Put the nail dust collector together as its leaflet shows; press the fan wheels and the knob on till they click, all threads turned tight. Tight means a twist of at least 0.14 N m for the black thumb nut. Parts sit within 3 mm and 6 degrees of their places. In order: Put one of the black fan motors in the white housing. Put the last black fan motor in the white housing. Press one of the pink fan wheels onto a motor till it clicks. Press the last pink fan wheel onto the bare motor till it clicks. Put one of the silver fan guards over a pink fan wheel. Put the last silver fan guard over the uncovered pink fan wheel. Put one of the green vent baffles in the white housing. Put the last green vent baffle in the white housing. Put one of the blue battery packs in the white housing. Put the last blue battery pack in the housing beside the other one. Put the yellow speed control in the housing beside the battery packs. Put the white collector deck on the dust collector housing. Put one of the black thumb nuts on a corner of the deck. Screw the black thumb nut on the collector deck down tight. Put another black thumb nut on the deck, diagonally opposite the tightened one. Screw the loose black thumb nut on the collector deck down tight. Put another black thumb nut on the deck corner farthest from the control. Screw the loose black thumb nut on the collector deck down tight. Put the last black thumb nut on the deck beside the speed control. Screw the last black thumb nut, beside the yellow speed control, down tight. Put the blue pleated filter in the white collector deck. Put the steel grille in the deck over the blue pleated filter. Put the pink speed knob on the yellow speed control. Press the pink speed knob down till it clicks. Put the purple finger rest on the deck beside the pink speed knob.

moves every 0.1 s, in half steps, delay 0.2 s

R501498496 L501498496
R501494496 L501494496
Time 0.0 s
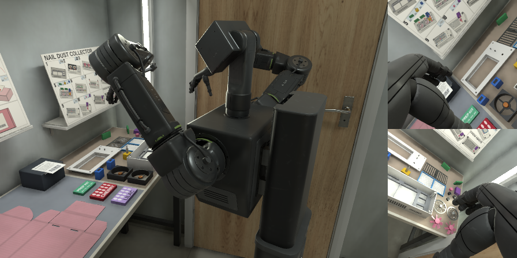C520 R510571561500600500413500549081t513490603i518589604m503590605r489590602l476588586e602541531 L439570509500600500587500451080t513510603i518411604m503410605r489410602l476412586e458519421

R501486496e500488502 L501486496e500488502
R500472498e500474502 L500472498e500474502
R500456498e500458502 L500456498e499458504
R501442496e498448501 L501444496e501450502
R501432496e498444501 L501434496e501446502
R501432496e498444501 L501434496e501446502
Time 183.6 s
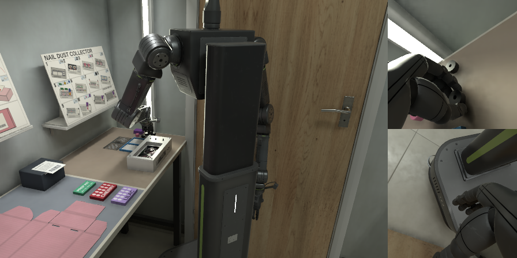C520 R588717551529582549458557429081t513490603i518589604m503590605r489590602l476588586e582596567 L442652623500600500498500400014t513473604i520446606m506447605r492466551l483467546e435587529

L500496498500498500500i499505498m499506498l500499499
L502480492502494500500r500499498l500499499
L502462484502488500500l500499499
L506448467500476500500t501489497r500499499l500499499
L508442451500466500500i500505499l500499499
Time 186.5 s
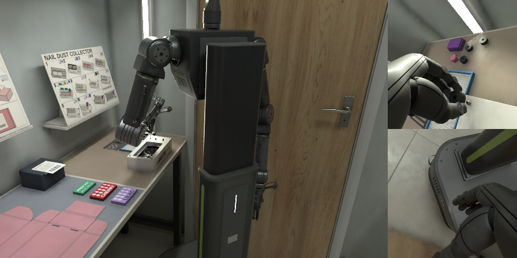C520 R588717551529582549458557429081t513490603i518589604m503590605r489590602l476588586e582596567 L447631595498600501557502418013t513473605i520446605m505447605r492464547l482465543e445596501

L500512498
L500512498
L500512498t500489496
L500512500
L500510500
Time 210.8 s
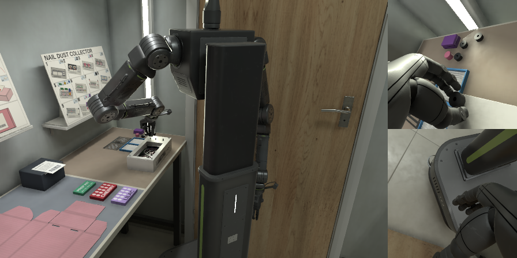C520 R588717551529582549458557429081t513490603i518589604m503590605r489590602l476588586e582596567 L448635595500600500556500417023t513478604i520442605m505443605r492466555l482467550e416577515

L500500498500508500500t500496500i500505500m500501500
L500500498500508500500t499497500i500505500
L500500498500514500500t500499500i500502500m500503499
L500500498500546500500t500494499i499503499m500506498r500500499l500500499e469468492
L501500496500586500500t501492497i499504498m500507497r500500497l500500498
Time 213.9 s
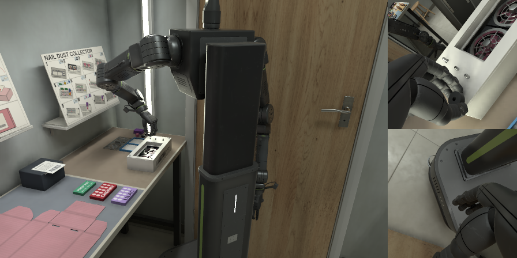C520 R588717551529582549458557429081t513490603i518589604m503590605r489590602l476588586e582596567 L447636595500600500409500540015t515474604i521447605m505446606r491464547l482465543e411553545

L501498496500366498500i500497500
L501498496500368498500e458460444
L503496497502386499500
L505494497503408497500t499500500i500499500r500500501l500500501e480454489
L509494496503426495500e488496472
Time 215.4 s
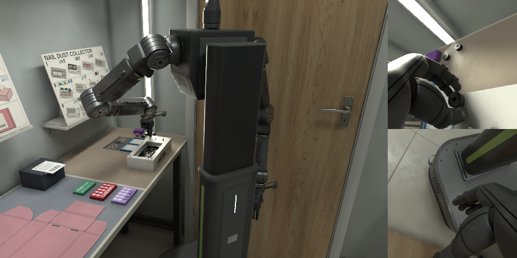C520 R588717551529582549458557429081t513490603i518589604m503590605r489590602l476588586e582596567 L447635595501600499542499409023t513479604i520443605m505442606r491465553l482467549e415576514

L501500496500492502500
hold
Lr500501501
hold
L500500498500502500500t500496500i500504500m501506499
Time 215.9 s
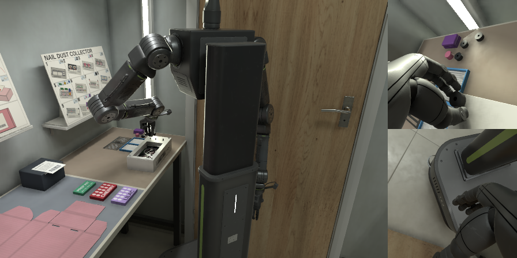C520 R588717551529582549458557429081t513490603i518589604m503590605r489590602l476588586e582596567 L447635595500600500557500418023t513479604i520443605m505442606r492466555l482467550e417578514

L500500498500504500500
L500500498500506500500t500496500i500504500m500505500
L500500498500506500500t500497500i500504500m500499500
L500498498500508500500t500501500i500504500
L500498498500508500500t499500500i499500500m500502499
L500500498500526500500t500495499i499502499m500505499r500500499
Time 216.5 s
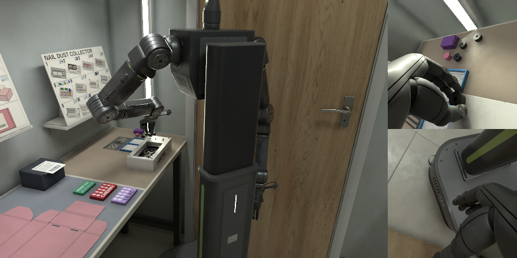C520 R588717551529582549458557429081t513490603i518589604m503590605r489590602l476588586e582596567 L447635595500600500553500415016t513475604i521448605m505445605r492466555l482467550e416577514

L500500498500562500500t500490497i499504498m500506498r500500497l500500498
L501500496500598500500t500492498i499504499e443436490
L499498496500622500500t500492498l501500498
L499498496500628498500t500491497i499504499m499505498r500500498l501499498
L501498496500626498500t500490497i500505498m499506498r500500498
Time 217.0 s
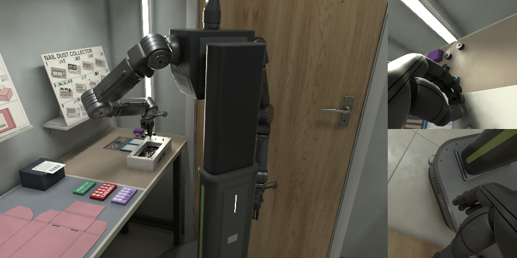C520 R587717551529582549458557429081t513490603i518589604m503590605r489590602l476588586e582596567 L447636595499600499509499400014t513474604i519448605m506447605r492466553l482467548e408569513

L501498496501618496500t501490497i500506498m500508498r500500498l500500498e456382584
L499496498501602496500r500500498l500500498
L491496502502584499500t503490497i499503499m500508497r500500498e490418582
L491496504502572500500i499501500r500500498l500500498e504476542
L496496501501580502500
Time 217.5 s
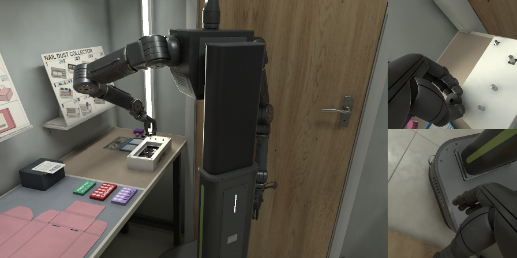C520 R587717551529582549458557429081t513490603i518589604m503590605r489590602l476588586e582596567 L447636595500600499434500425012t513473604i520450604m505447605r492466550l482467545e400547528

L498498501500600500500t498490497i499505498r500499498l500499499
L498498501499618498500
L500496502499628496500t496492497i499506498l500499499
L502496500499632496500e553518585
L502496500499634498500
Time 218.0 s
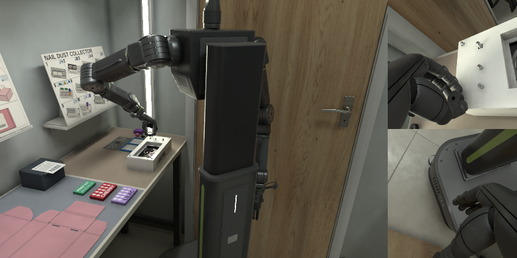C520 R588717551529582549458557429081t513490603i518589604m503590605r489590602l476588586e582596567 L447636595499600500401499487012t516472603i520448605m504447605r492465548l482466543e405553535

L502496500498610500500t495492498r500499499e555496586
L502496500498570500500
hold
hold
hold
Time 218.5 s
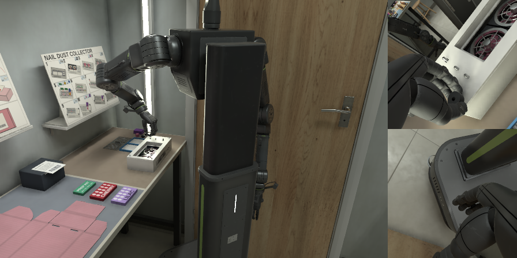C520 R588717551529582549458557429081t513490603i518589604m503590605r489590602l476588586e582596567 L446636595501600500414500551012t515473604i520449605m504447605r492465547l482465543e414553549

hold
L502496500500498500500t497493497i499503499m500506497
L502498500500490500500t499498499i500501499m500502499
L502498499500454500500t500501500i500499500m500499500
L502498499500414502500t500502500i500499500m500499500e457496442
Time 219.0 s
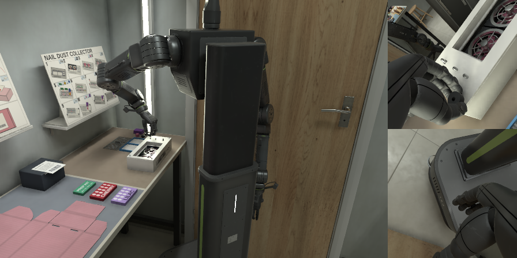C520 R587717551529582549458557429081t513490603i518589604m503590605r489590602l476588586e582596567 L446636595501600500414500551013t514473604i520448605m504446605r492465547l482465543e414553549

L503498497500382500500t499502500i500499500m500498500
L503498497500370500500t500502500i500498500m500498500e444484412
L501498496500366498500t500502500i500498500m500498500
L501498496500368498500t500502500i499498500e459460442
L503496497501388496500e470444478
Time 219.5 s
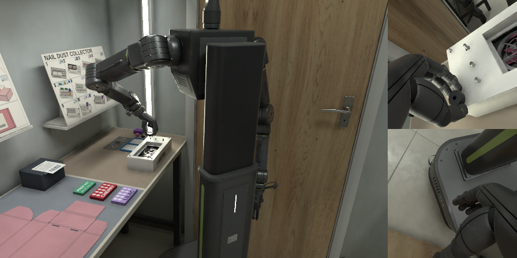C520 R588717551529582549458557429081t513490603i518589604m503590605r489590602l476588586e582596567 L446636595498600500402498479019t514476604i521445605m504443605r492465547l482465543e405551535

L505494497503412497500e482442506
L509496496501432494500
L511496497501442494500
L509498496501432496500i500501500
L503498497500408500500t499501500r500501503l501502502
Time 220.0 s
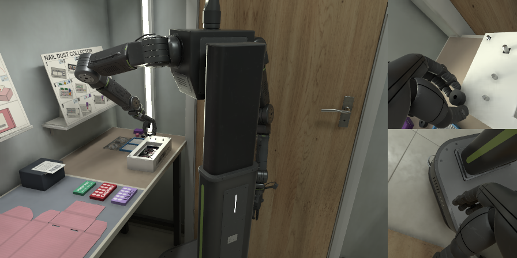C520 R588717551529582549458557429081t513490603i518589604m503590605r489590602l476588586e582596567 L447636595500600499435499424021t514477604i520443605m504443605r492465547l482465543e400544531

L494498500501384502500i500499500l500501505
L489496503503368505500t499502501m501500500r500501506l500501503
L491496504505362505500l500500502
L493496502505360503500l500500501e570596491
L496498499503380503500r500500502l500500502
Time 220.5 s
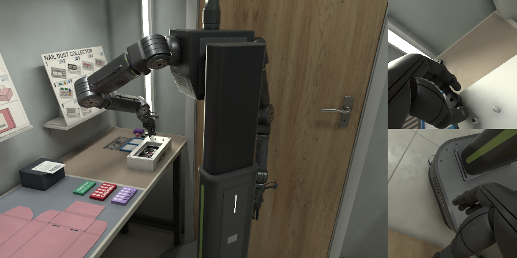C520 R587717551529582549458557429081t513490603i518589604m503590605r489590602l476588586e582596567 L448636595501600498505498400024t513479605i520443605m505443605r492466552l482467547e407567514

L499498498503422503500l500500502
Lr500500502
Ll500500501
Ll501500501
hold
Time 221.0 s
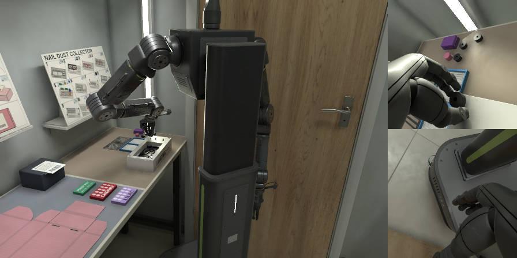C520 R588717551529582549458557429081t513490603i518589604m503590605r489590602l476588586e582596567 L447635595500600501556500417024t513479605i520443605m505443605r492466555l482467549e415576515

Lt499496500i500501501m500503500
Lt499494500i500504501m500506500l500500501
L500500498498504500500t500494500i500505500
L500500498498506500500t500494500i500507500m500506500
L500500498500508500500t500499499i500507499m500500499
L502500499500508500500t500496499i500502500m500503499
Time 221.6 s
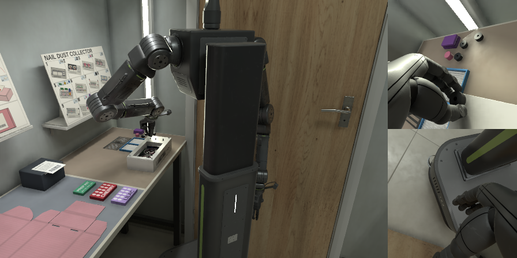C520 R588717551529582549458557429081t513490603i518589604m503590605r489590602l476588586e582596567 L447635595500600500555500416015t513475605i520447606m505447606r492466555l482467550e415576516

L502500499500512500500t501490497i499503499m500505498r500500499l500500499
L500500498500542500500t501487496i499504498m500507497r500500497l500500498
L500500498500582500500m499506498l501500498e454446486
L500500498500612500500l501500498
L501498496500626498500t500488496i499505498m499507497r500500498l501500498
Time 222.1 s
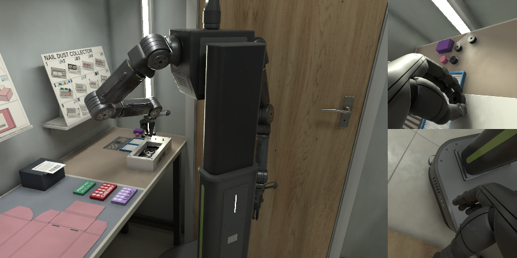C520 R588717551529582549458557429081t513490603i518589604m503590605r489590602l476588586e582596567 L447636595499600499535500406013t513474605i520448605m506447605r492466553l482467549e412573514

L501498496500628498500t500486496m500507497r500500498l500500498e443400537
L503498497501626496500i499506498m500508497r500500498l500500498
L500498498501608496500r500500498l500500498
L494496500500586498500t503486496m500509497r499500498e486394597
L491496502502568500500t505485496i499503500r499500498l500500498
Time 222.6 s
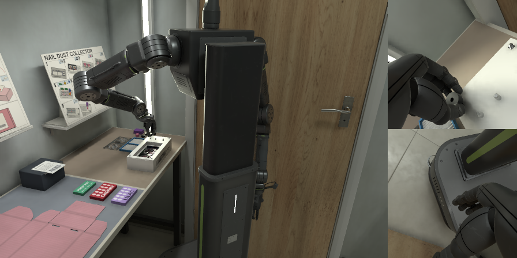C520 R587717551529582549458557429081t513490603i518589604m503590605r489590602l476588586e582596567 L448636594500600499448499414012t510473604i520451604m504447605r492466550l482467546e401552523

L493496502501562502500e506494524
L497498503500574500500t501487495i498506498r500499499l500499499
L500498502500596498500
L500498500499616496500t496488496i498509497r500499499l500499499e535542542
L502498500501628496500
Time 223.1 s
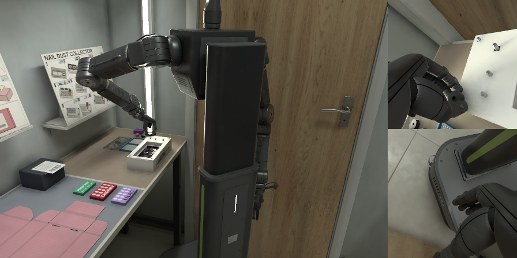C520 R588717551529582549458557429081t513490603i518589604m503590605r489590602l476588586e582596567 L447636595498600500412498453011t516471604i520447606m504447606r492466548l482466544e402549531

L502498500499632498500
L502498500499634498500e562506598
L502496500498610500500
L502496500498570500500t496487496i499507498r500499499l500499500
hold
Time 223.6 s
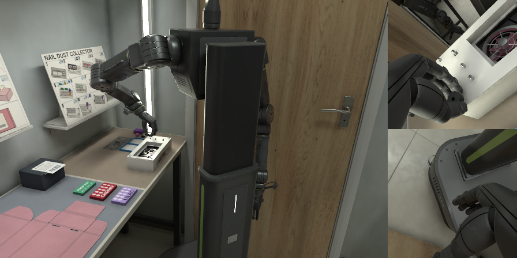C520 R587717551529582549458557429081t513490603i518589604m503590605r489590602l476588586e582596567 L446636595501600501408500540012t515472605i520448605m504447606r492465547l482466543e412552547

hold
L502498499500504502500
hold
hold
L504498501500498500500t497490497i499505498m501507497
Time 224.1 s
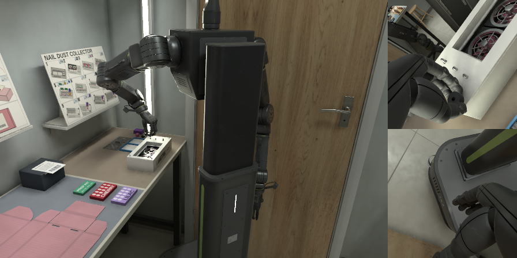C520 R587717551529582549458557429081t513490603i518589604m503590605r489590602l476588586e582596567 L446636595500600500415500553012t513472605i520449605m504447606r492464547l481465543e414552550

L504498501500488500500t499497499i500502499m500502499
L502498499500452500500t500501500i500499500m500499500
L502498499500414500500t500501500m499499500e457496442
L503498497500384500500t500502500i499498500m500498500
L501498496500372500500t500502500i500498500m500498500
